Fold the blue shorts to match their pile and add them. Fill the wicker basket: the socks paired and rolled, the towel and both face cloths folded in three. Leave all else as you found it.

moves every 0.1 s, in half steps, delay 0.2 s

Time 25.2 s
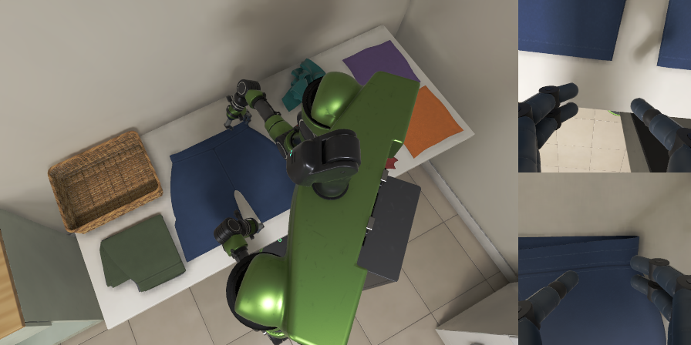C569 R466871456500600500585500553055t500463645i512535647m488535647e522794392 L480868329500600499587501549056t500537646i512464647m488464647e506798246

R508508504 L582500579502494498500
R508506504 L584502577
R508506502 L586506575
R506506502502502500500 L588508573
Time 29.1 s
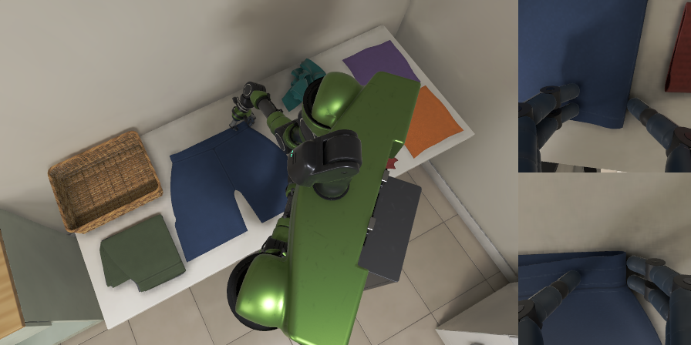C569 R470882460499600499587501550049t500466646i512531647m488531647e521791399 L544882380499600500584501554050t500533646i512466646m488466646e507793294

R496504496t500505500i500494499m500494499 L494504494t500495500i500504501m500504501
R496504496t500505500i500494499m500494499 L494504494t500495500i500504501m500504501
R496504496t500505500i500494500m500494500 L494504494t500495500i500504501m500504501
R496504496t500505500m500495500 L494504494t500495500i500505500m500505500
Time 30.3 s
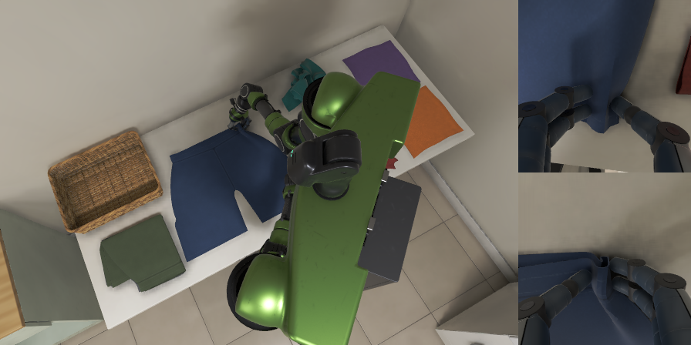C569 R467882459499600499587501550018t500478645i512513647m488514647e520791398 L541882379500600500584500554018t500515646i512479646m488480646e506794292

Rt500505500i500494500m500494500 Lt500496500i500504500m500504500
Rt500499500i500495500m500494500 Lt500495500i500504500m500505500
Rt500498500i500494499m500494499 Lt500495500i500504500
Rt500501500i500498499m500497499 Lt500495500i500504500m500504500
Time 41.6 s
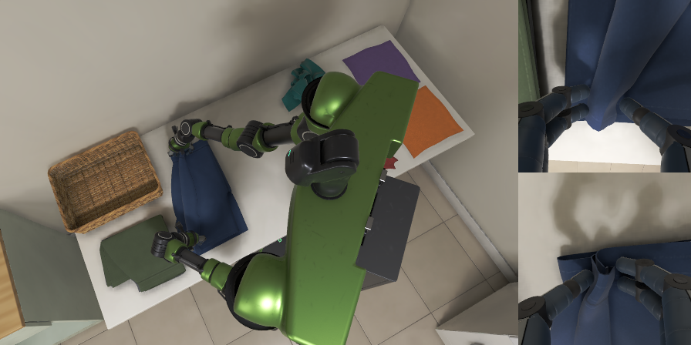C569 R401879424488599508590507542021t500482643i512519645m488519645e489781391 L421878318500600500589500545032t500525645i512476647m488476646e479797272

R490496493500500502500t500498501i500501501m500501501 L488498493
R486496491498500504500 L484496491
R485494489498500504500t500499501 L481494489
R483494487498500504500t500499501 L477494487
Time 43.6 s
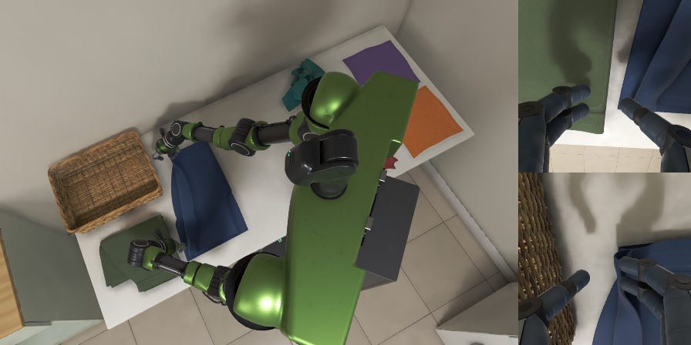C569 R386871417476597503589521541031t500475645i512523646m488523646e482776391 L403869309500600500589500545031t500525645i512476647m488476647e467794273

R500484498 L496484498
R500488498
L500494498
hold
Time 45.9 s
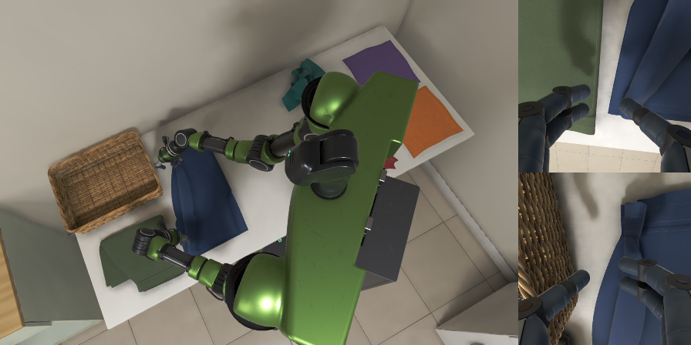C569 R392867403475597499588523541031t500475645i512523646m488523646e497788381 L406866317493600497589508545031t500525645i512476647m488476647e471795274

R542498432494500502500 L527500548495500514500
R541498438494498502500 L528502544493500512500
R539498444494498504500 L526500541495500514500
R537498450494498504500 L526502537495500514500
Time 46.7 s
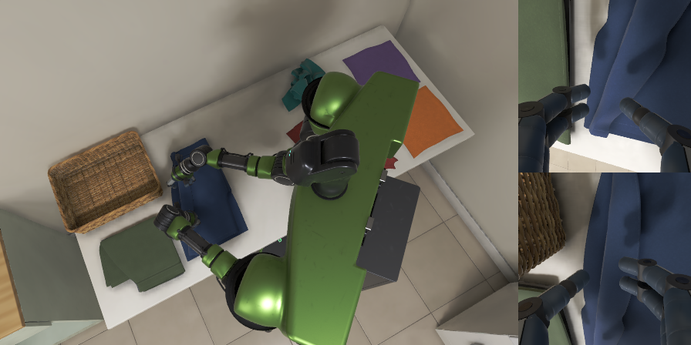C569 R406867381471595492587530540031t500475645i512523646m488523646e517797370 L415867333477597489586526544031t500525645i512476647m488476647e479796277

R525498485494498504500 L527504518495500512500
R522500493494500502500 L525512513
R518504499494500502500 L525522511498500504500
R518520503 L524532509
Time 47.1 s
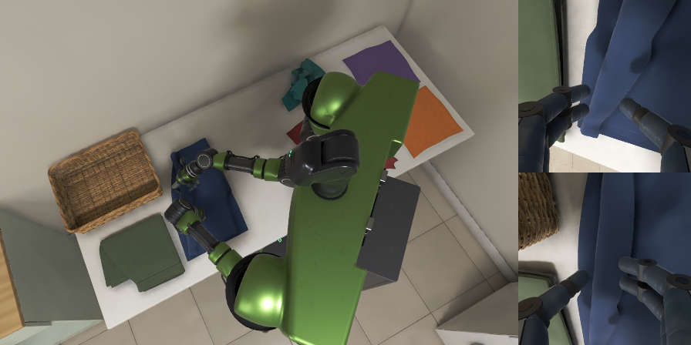C569 R410867377470595488586533540031t500475645i512523646m488523646e523798369 L419867336469594486584534543031t500525645i512476647m488476647e482797276

R518536505 L522538507
R518546505 L518538507
R516546505 L514534505
R512536505 L510526503
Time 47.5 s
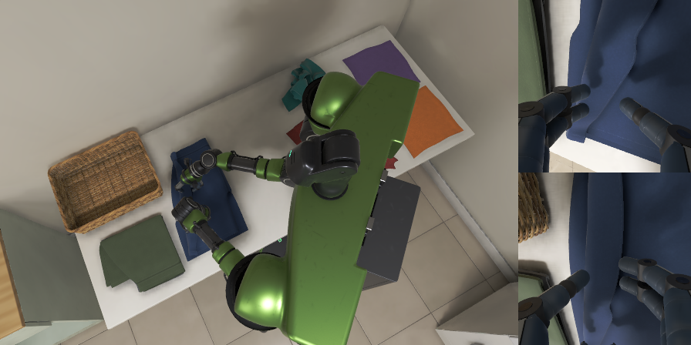C569 R413871378469594486586534539031t500475645i512523646m488523646e525798368 L423873338469594485584535542031t500525645i512476647m488476647e483797277

R510526503 L508520500
R506514500 L506512500
hold
hold
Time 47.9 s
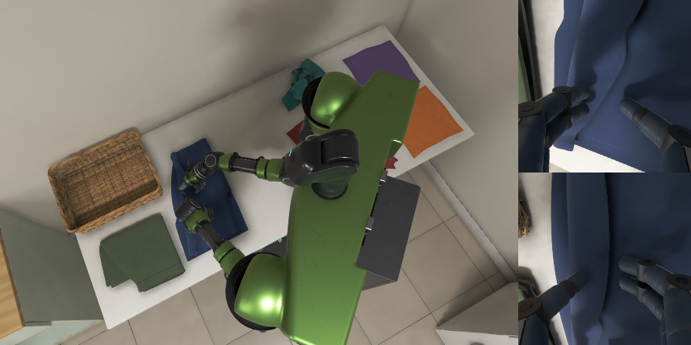C569 R415877379469594486586534539031t500475645i512523646m488523646e524798369 L424878339469594485584535542031t500525645i512476647m488476647e483797277

R502500500
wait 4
R500498498
hold
hold
R500500498
hold
hold
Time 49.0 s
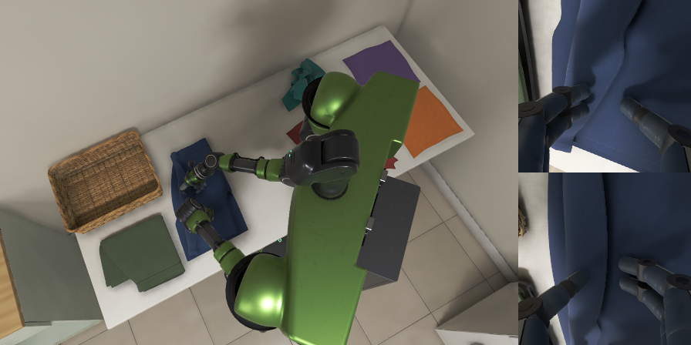C569 R415878379469594486586534539031t500475645i512523646m488523646e524798369 L424878339469594486584534542031t500525645i512476647m488476647e483797278

hold
R498500498 L498500498
R496500496 L494500496
R490502493 L488502493
R484502491 L484502491
R479500489 L481500489
R475498487 L477500487
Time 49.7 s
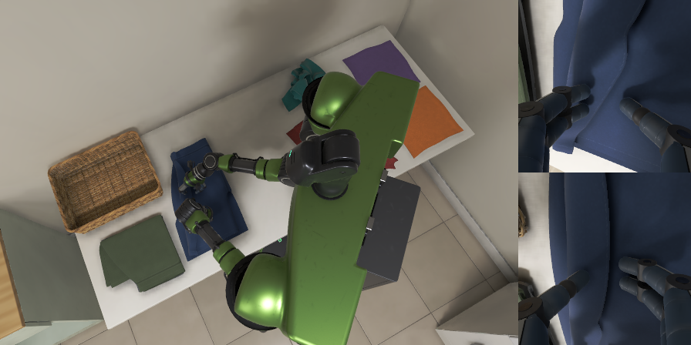C569 R414879378469594486586534539031t500475645i512523646m488523646e523798369 L423879338469594486584534542031t500525645i512476647m488476647e483797278

R473498484 L473498486
R471498484 L471498484
R471498486 L471498484
R471498484 L471500484t500499500
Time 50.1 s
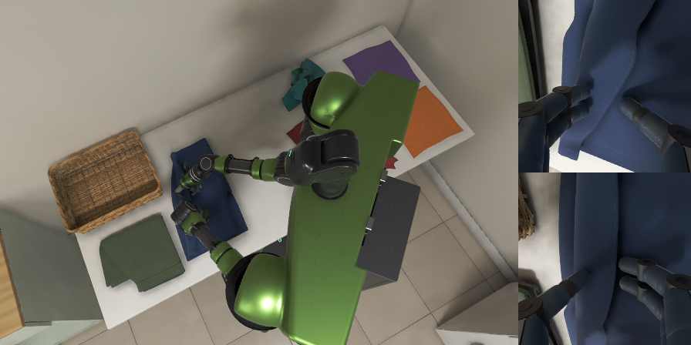C569 R410879376469594486586534539031t500475645i512523646m488523646e518797370 L419879336469594486584534542032t500525645i512476647m488476647e481797278

R471496484 L471500484
R473496484 L471498484
R471496486 L473498484
R473496484 L473496486
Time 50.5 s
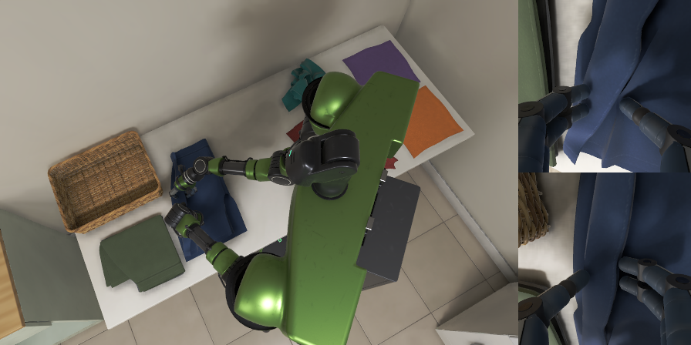C569 R404879374469594486586534539031t500475645i512523646m488523646e513796370 L414879334469594486584534542031t500525645i512476647m488476647e478796279

R471496486 L473496486
R473496486 L471496484
R471494486 L471494484
R473492484 L473494484
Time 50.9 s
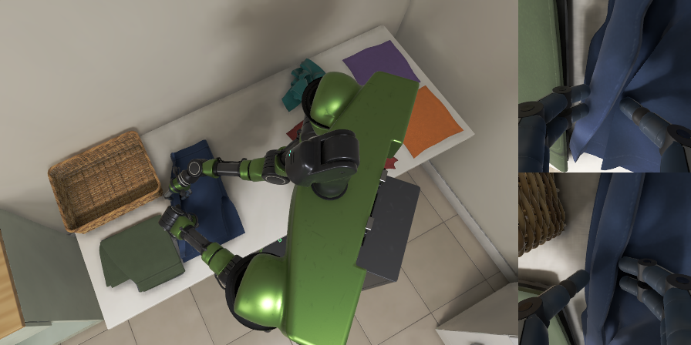C569 R399879371469594486586534539031t500475645i512523646m488523646e508794371 L409879332469594486584534543031t500525645i512476647m488476647e476795280

R473492484 L473492486t500499500
R475492487 L475490487
R477492487 L477490489
R481490489 L481490489
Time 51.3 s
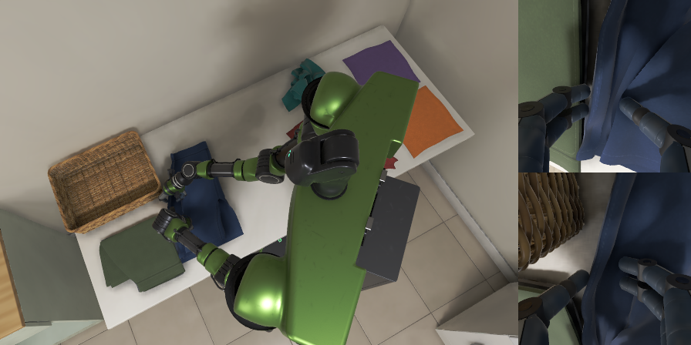C569 R394878369469594486586534539031t500475645i512523646m488523646e502792371 L403878329469594486584534542031t500525646i512476647m488477647e473794280

R484492491 L484492491m500498500
R488494495 L488494493
hold
R500496498 Lt500498500
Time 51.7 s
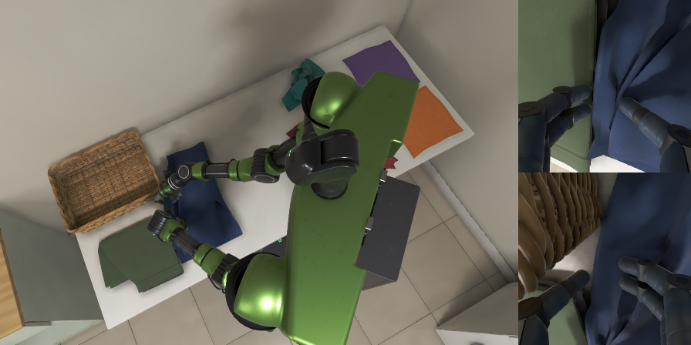C569 R389877367469594486586534539031t500475645i512523646m488523646e498790370 L399876327469594486584534543031t500525646i512477647m488477647e471794280

hold
hold
L502498498
hold
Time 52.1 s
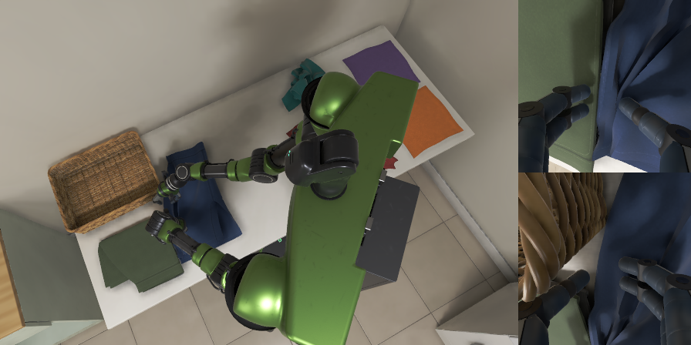C569 R389876367469594486586534539031t500475645i512523646m488523646e497790370 L398876327469594486584534542031t500524646i512476647m488476647e470793281

R502494500 L502496498
R506484502 L504492500
R512472505 L506484500t500500499
R520458507 L510476503
R526448509502500498500 L512468503
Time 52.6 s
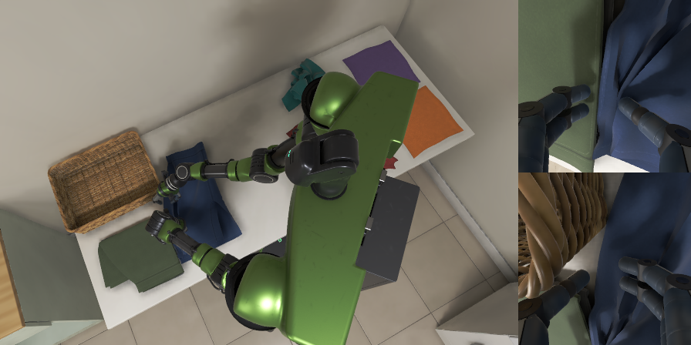C569 R389875367469594486586534539031t500475645i512523646m488523646e498790370 L399875327469594486584534543030t500524646i512476647m488476647e470794280

R531446516504500494500 L516464505
R531450522505500488500 L516464507502500498500
R530452532505500486500 L518464505506500496500t500500501
R530454540507500484500 L520466503510500493500
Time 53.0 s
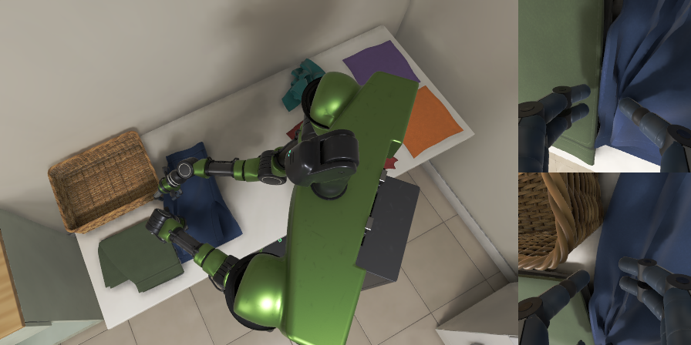C569 R393868369470595487586532539031t500475645i512523646m488523646e506794370 L400871328469594486584534543031t500524645i512476647m488476647e473794279

R529456548507500484500 L522468499512500493500
R529460554507500484500 L526468497513502491500
R529464562507500484500 L530470496513502491500
R528468570507500486500 L530470496512502493500
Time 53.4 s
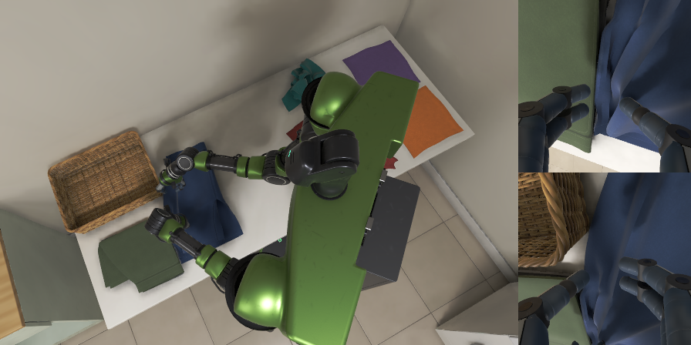C569 R398859375478597491588524540031t500475645i512523646m488523646e509795370 L403865329472595491585529544031t500525646i512476647m488476647e475795277

R528474574507500486500 L530472494510500493500
R524480569507500488500 L530476494510500493500
R519486557505500490500 L524482493508500494500
R514490541504500492500 L518488495506500496500
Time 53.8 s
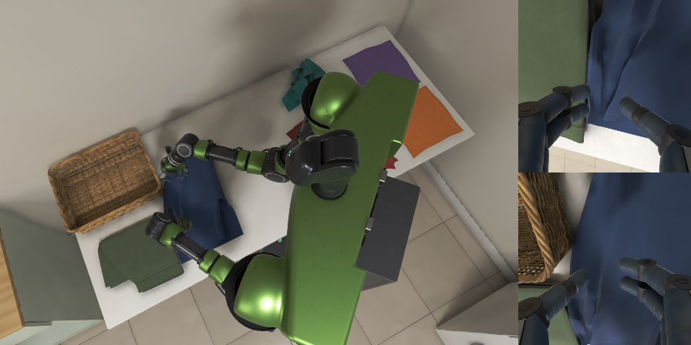C569 R403854387487599494590514541031t500475645i512523646m488523646e509794373 L409860328477597498587522545031t500524646i512476647m488476647e479797274

hold
hold
R502498500
hold
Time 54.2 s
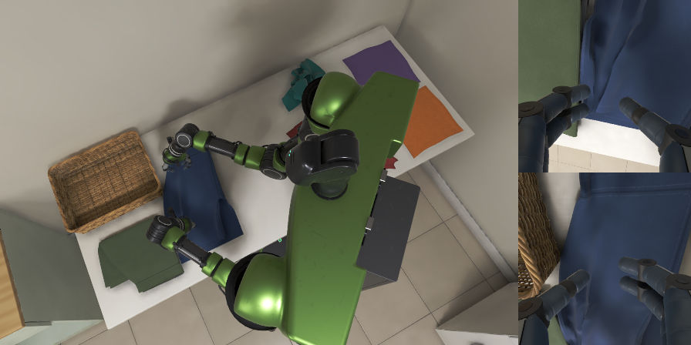C569 R406852396492600497591509541031t500475645i512523646m488523646e508794375 L412857328479598502587517546031t500524646i512476647m488476647e482798272

hold
B500501498
B501506492
B501513481
B502521469
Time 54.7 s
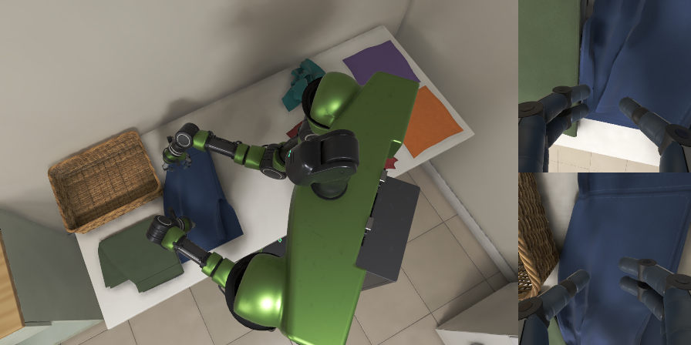C569 R406852396492600497591508541031t500475645i512523646m488523646e508794375 L412857328479598502587517546031t500524646i512476647m488476647e482798272

B503528458
B505535448
L500500496500500498500 B506541439
R500500498 B507545433
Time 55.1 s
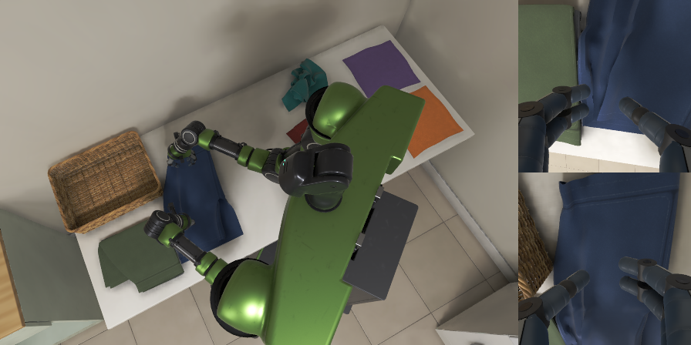C569 R411852401492600498595508531031t500475645i512523646m488523646e510794370 L410857332480598504591517537031t500524646i512476647m488476647e475798269

B507548428
B507551424
B508552421
B508552421
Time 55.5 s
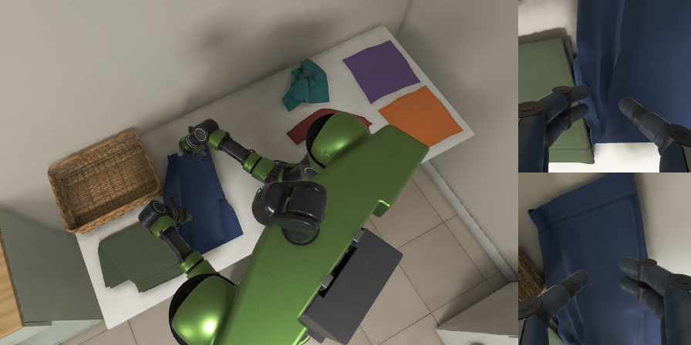C569 R423852407492600500599508511031t500475645i512523646m488523646e513794358 L408857340482598508597517517031t500524646i512476647m488476647e458797266

B508551424
B507549427
B507545432
B506540439
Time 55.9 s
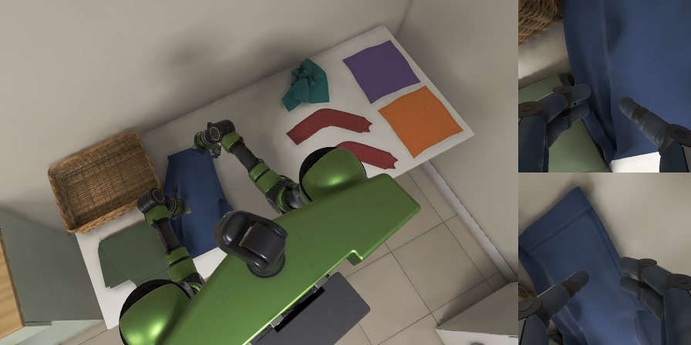C569 R437852412492600502599508488031t500475645i512523646m488523646e513794343 L407857350484598512598517494031t500524646i512476647m488476647e439797267

B505534448
B503528458
B502521468
B501514479
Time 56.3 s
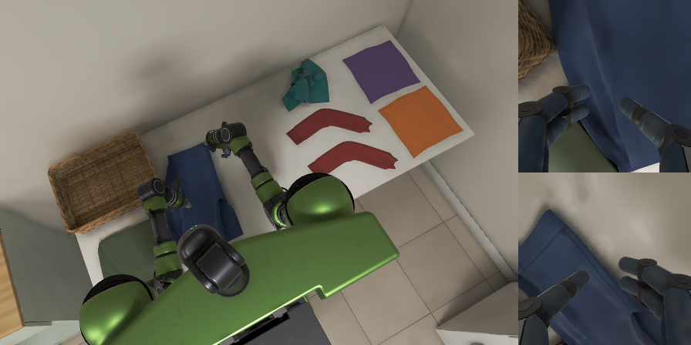C569 R448852413492600503595508471031t500475645i512523646m488523646e511794332 L407857358487598515596517477031t500524646i512476647m488476647e424797270

hold
hold
hold
hold
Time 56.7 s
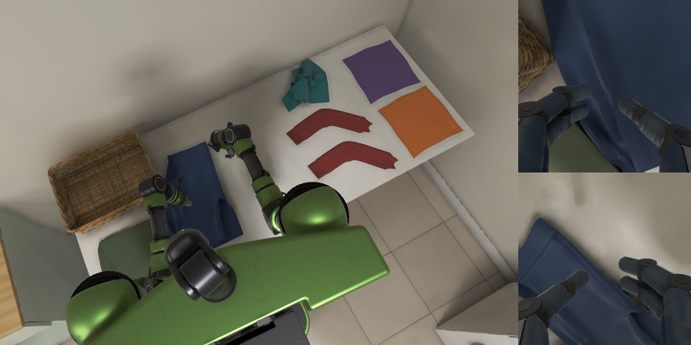C569 R451852413493600503594508466031t500475645i512523646m488523646e510794327 L408857360487598516595517472031t500524646i512476647m488476647e419798272

hold
hold
R498498496500498500500t500496500i500504500m500505500 L498500496500502500500t500496500i500503500m500503500
R500498494500494500500t500493500i500507500m500507500 L500500496500506500500t500494500i500505500m500505500
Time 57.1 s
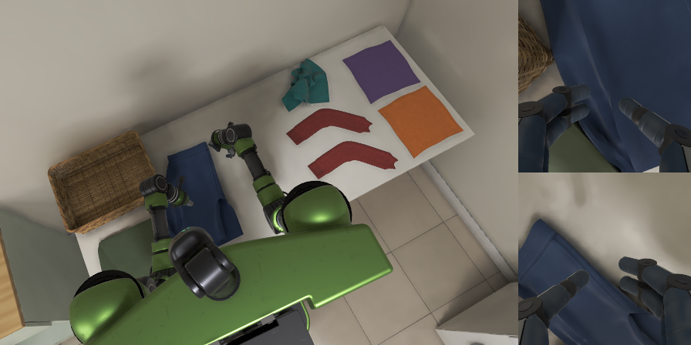C569 R452852413492600503594508466031t500475645i512523646m488523646e510794327 L409857360487598515595517472031t500524646i512476647m488476647e419798272

R500500492500492500500 L500500496498508500500t500494500i500505500m500505500
R502500492500490500500 L502498494498510500500t500494500i500505500m500505500
R501500490500490498500 L500498494498510500500t500494500i500505500m500505500
R501500490500488498500 L500500494498512500500t500494500i500505500m500505500
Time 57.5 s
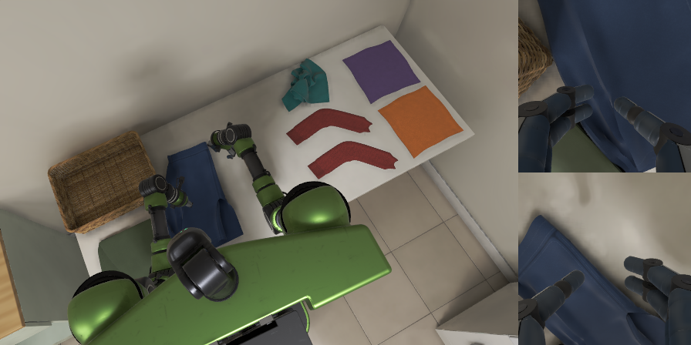C569 R452852413492600503595508469043t500469645i512529646m488529646e510794327 L408857359488598515594516469021t500519646i512481647m488481647e419797272

R499500488500486498500 L500500492500514500500t500494500i500505500m500505500
R499502488500484500500 L500500492500516500500t500494500i500505500m500505500
R501502486500482498500 L501500490502516500500t500494500i500505500m500505500
R501502484500480498500 L501500490502518502500t500495500i500505500m500505500
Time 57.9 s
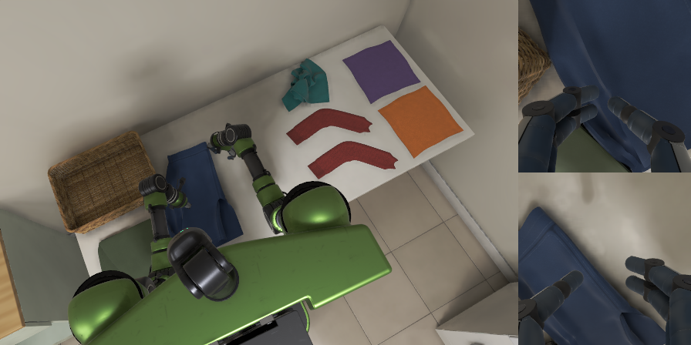C569 R451853411493600503597507477045t500468645i512530646m488530646e510794327 L408858358489598515591516461008t500511646i512487647m488486647e419797273

R501502482500478498500 L501502488504518502500i500505500m500505500
R501502482500476498500 L501502488506518502500i500505500m500505500
R501502480500476498500 L501502488508520504500t500496498i500503499m500503499
R499502480500474498500 L501502486508522506500t500487493i500509495m500509495
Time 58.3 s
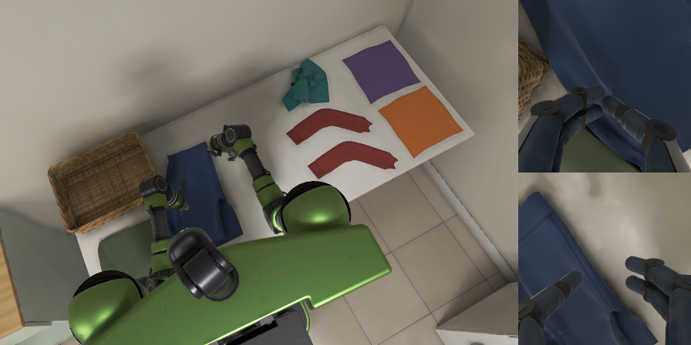C569 R451853409494600502599506489045t500468645i512530646m488530646e510794327 L408858357490598518586518452000t500506646i512492647m488492647e419798271

R499504480500472498500 L501502486510524507500t500480488i500515492m500515492
R499504478500470498500 L501502486510526507500t500476484i500519490m500519490
R499504478500468498500 L499504484510528509500t500484490i500514493m500513493
R499502476500466496500 L499504484510530509500t500492495i500508497m500507497
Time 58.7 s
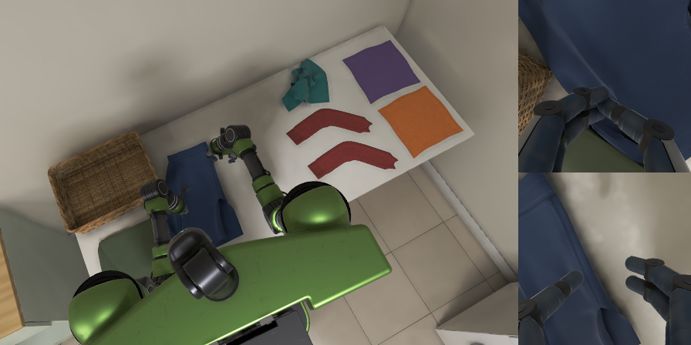C569 R451854405495600501600505506045t500468645i512530646m488530646e510794328 L408858355490596525578523442000t500500643i512496645m488496645e420798268

R499502476500466496500 L501504482509532511500t500498499i500502499m500502499
R499504474500466496500 L501504482507534510500t500503501i500498501m500498501
R499504474500466498500 L501502484507536512500m500498501
R499504474498464498500 L501504482505538512500
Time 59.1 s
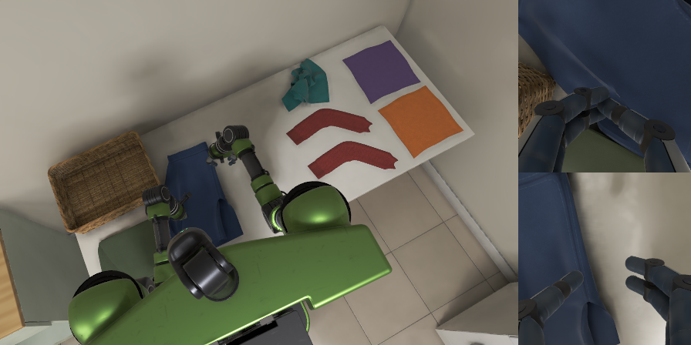C569 R451855401497600501597503526045t500468645i512530646m488530646e509793328 L408859353490594532564531430000t500502643i512496645m488496645e421799263

R499504474498464496500 L501502484505538514500
R499504474500464496500 L499504484503540514500
R501504474500464496500 L499504484501542514500
R502504472500464498500 L499502484499542514500
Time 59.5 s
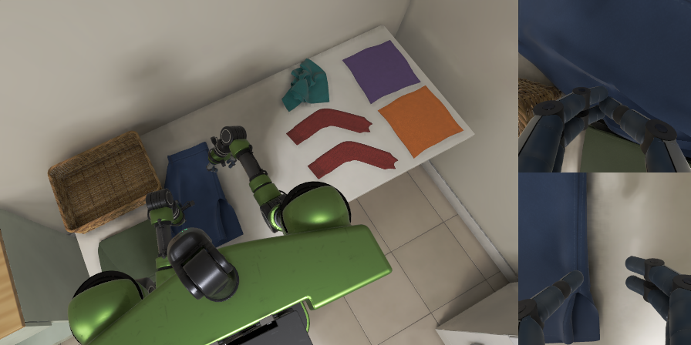C569 R451856397499600500589501546045t500468645i512530646m488530646e508793329 L408860350491592538544538418000t500503644i512495646m488494646e422799259

R500504472500464500500 L501502484499544514500
R500504472500464500500 L501504484497544514500
R499504474498464500500 L501504484495544514500
R501504474498466500500 L499502484495544514500
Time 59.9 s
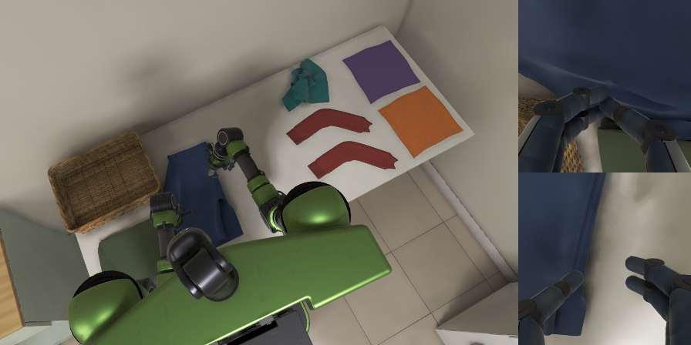C569 R451857392500600501576500565045t500468645i512530646m488530646e507793328 L408861348494592540517540410000t500503644i512495646m488494646e423799256

R501504474500466500500 L499502484493544514500
R501506474500466500500 L499502484491544514500
R499504474500464500500 L501502484489542511500
R499504474500464500500 L501504484489542511500m500501500
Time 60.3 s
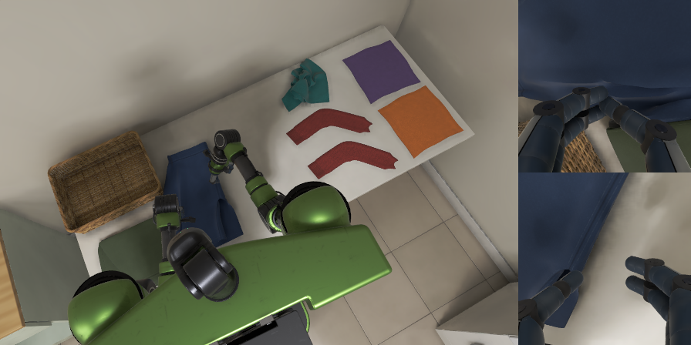C569 R451858388500600500560500580045t500468645i512530646m488530646e506793328 L408861345497593538489537408000t500503644i512495646m488494646e423799255

R499504474502466500500 L501504486487540511500
R502506472504468502500 L501504486487540511500
R500504472508470504500 L501502486485538509500
R502504472512472505500 L501502484485536509500
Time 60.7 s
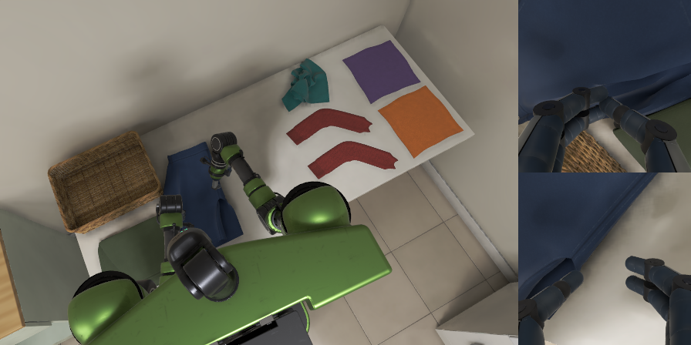C569 R451859384499600501542500591045t500468645i512530646m488530646e505793327 L408862343499595532463529412000t500503644i512495646m488495646e423800254

R502504472516472507500 L501502486484534507500
R502504472516472507500 L501502486484534507500
R500504472516472507500 L499502486484534507500
R501504476514474505500 L501502486484530505500
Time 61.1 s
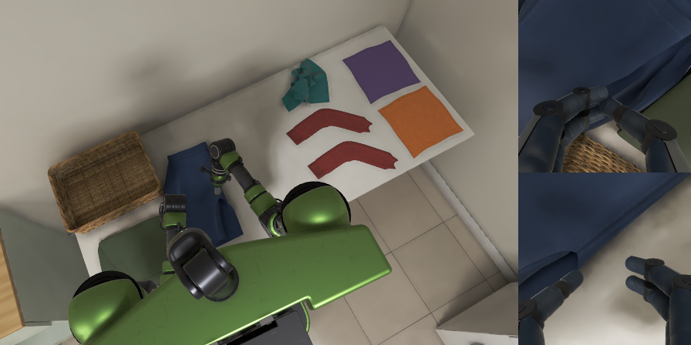C569 R451860379495600508525494597045t500468645i512530646m488530646e507795322 L408863340501597522443519420000t500503644i512495646m488495646e423799255

R501504482510482503500 L501502490490520503500t500499500
L500500494494510502500i500501500
L500500498
hold
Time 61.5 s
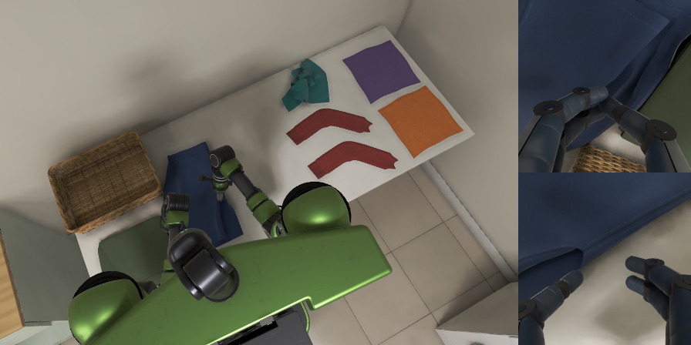C569 R451861375491599514511487598045t500468645i512530646m488530646e510797317 L408863338501599514430510430000t500503644i512495646m488495646e423799257

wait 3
L502498498
hold
hold
R501500488506488502500 L502500494494510502500
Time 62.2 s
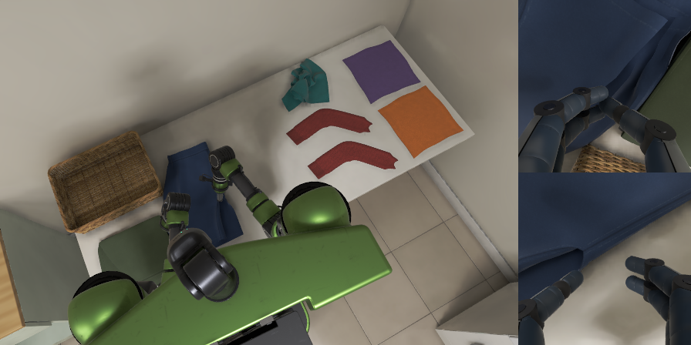C569 R450861375491599515511487598045t500468645i512530646m488530646e510797316 L408863338501599513429510430000t500503644i512495646m488495646e423799257

R501502480510476503500 L501502490488520503500
R502504472514468503500 L501502486484526503500t500499500
R502504472514466503500 L501502486484528503500
R502506472514466503500 L501502486488530501500
R502506472514466503500 L501504486490532501500
